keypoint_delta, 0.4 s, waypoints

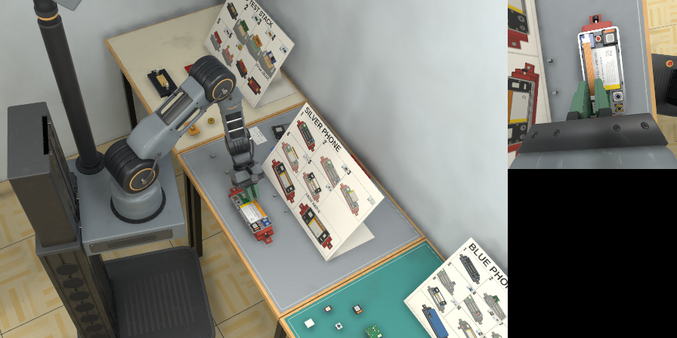R 80 1494 1027, 29 82 -50, -85 -1 -52, 11. Base. Camera 1560, 5 80 60, 100 -6 0

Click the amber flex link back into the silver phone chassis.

R501507500495501498504501504 B500500500
